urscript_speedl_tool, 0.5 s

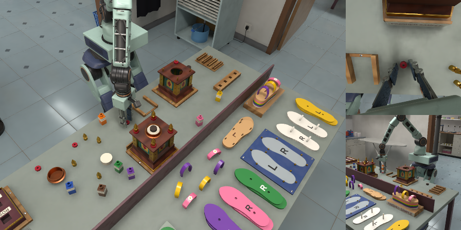R -163 944 786, 0 100 0, -42 0 -91, 37. Base. Camera 1746, 4 75 66, 100 -6 0

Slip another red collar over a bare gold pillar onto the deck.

speedl(in_tool([0.000, 0.000, -0.001, 0.00, 0.00, 0.00]), a=5)
rq_move(254)
set_base([0.000, 0.000, 0.000])
